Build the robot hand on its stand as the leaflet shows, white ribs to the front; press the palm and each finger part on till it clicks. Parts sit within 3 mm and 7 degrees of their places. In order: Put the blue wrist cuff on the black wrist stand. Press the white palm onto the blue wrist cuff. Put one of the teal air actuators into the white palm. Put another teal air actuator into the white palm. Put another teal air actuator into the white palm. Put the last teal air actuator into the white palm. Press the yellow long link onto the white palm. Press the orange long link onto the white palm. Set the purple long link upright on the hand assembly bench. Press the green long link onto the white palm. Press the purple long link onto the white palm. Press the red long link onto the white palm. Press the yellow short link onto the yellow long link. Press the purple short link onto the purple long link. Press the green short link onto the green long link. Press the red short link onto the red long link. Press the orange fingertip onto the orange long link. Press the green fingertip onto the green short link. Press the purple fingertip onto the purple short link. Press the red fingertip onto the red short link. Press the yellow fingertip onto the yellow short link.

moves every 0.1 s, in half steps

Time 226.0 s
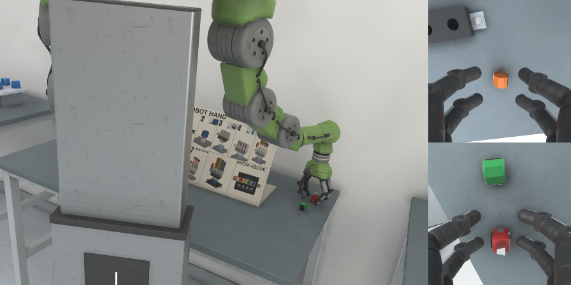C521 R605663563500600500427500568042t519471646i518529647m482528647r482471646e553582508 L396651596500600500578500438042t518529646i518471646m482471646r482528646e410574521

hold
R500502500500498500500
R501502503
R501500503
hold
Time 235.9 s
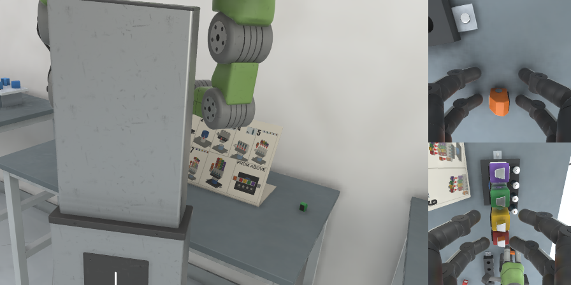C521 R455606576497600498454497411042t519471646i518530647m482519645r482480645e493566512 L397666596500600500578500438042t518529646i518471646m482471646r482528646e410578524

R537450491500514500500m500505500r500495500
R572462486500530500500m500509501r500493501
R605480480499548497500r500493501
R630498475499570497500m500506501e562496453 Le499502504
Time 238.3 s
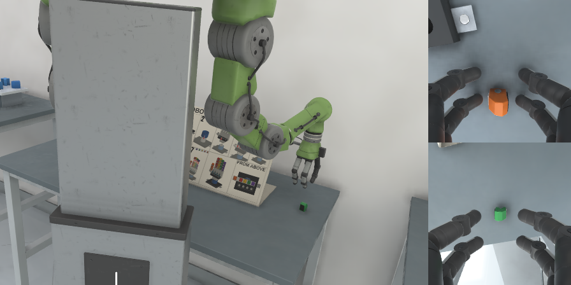C521 R591644553499600499563501577042t519471646i518529647m482528647r482471647e540587496 L397666596500600500578500438042t518529646i518471646m482471646r482528646e410577524

R501556498503508499500
R499530497
hold
hold
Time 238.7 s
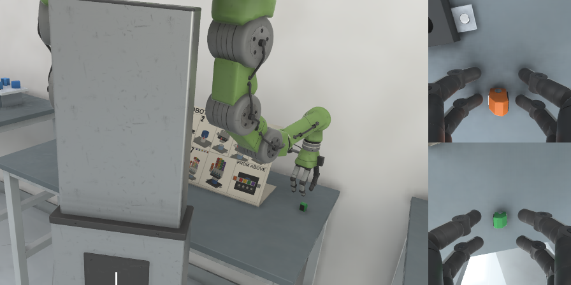C521 R591649553500600500564500576042t519471646i518529647m482528647r482471647e539589496 L397666596500600500578500438042t518529646i518471646m482471646r482528646e410577524

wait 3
R498498499
L496500499
R496498499
hold
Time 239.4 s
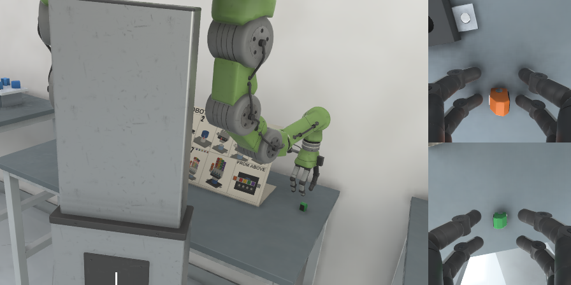C521 R591649553500600500564500577042t519471646i518529647m482528647r482471647e539589495 L397666596500600500578500438042t518529646i518471646m482471646r482528646e410577524

hold
hold
Lm500511501r500490502
Lm500521493r500479493
Lm500521493r500479493
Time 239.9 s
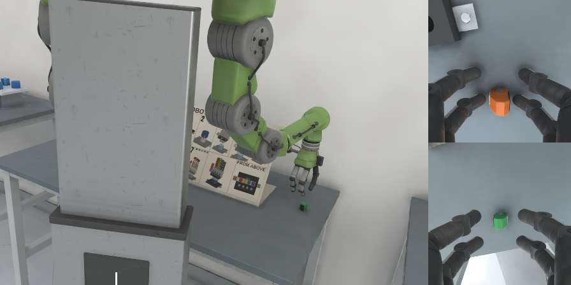C521 R591649553500600500564500577042t519471646i518529647m482528647r482471647e539589495 L397666596500600500578500438042t518529646i518471646m482480646r482521646e410577524

Lm500520492r500480492
Lm500520491r500480491
hold
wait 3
L501484498500504500500
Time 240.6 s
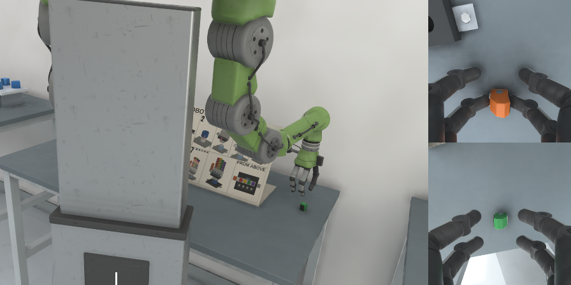C521 R591649553500600500564500577042t519471646i518529647m482528647r482471647e539589495 L397666596500600500578500438042t518529646i518471646m482482644r482518644e410577524

L503468497500512500500
L508454496500534500500
L513450494500558500500
L517454493500578500500
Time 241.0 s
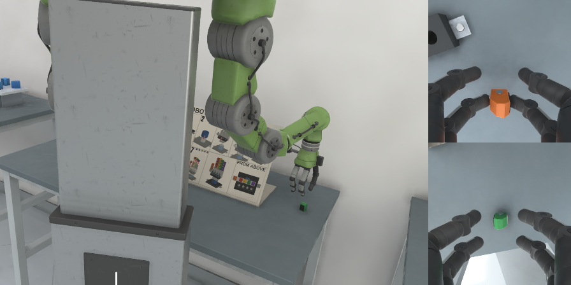C521 R591649553500600500564500577042t519471646i518529647m482528647r482471647e539589495 L398658595500600501562500422042t518529646i518471646m482482644r482518644e411576521

L521462492500588500500
L523466493497590501500
L524466491497592501500
L526468492498592499500
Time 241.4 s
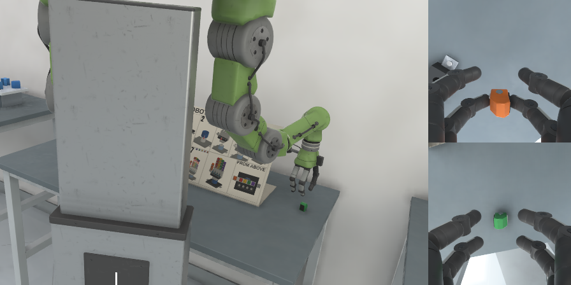C521 R591649553500600500564500577042t519471646i518529647m482528647r482471647e539589495 L403650594499600500503500400042t518529646i518471646m482482644r482518644e413576518

L526470492498592499500
Re501498503 L526468490498592499500e509508492
L526468490500594500500
L526470490500594500500
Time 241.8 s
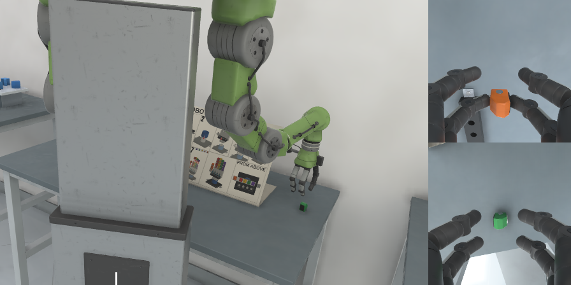C521 R591649553500600500564500577042t519471646i518529647m482528647r482471647e539589495 L409644592499600500441500419042t518529646i518471646m482482644r482518644e415577515

L528470490498592499500
L528470490498592499500
L528470492498592499500
L526472490498592499500
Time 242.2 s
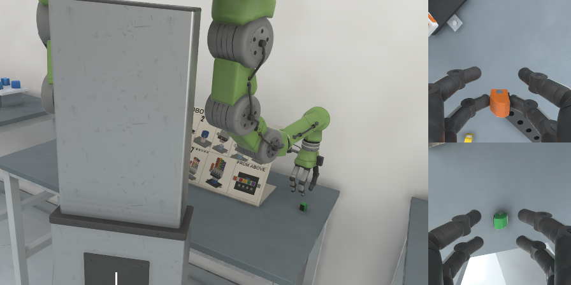C521 R591649553500600500564500577042t519471646i518529647m482528647r482471647e539589495 L415638591499600500404499473042t518529646i518471646m482482644r482518644e417578514

L526470490498594499500
L526468490500594500500
L526468492500594500500
L528470490498592499500
